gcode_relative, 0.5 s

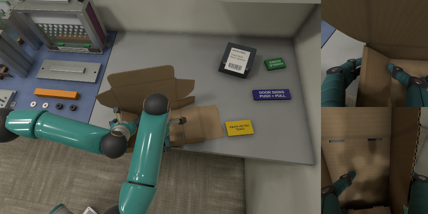R 681 -156 801, -4 -5 -100, -71 -70 7, 84, tips 0 -52 145, 12 50 147, -12 49 147. L 642 -12 818, 43 42 -80, 71 -71 0, 51, tips 0 38 146, 12 -30 147, -12 -30 147. Base. Camera 544 -319 1505, 29 32 -90, 60 -79 -8

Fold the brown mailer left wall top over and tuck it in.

T1 G91 G1 X0.0 Y0.0 Z0.0 A0.0 B0.0 C0.0 S81.7
T2 G91 G1 X-2.7 Y3.1 Z-5.5 A-0.9 B0.7 C0.0 S0.0
T2 M100 (thumb) 0.0 -30.4 -9.0
T2 M100 (index) 0.0 22.1 -6.9
T2 M100 (middle) 0.0 22.0 -6.9
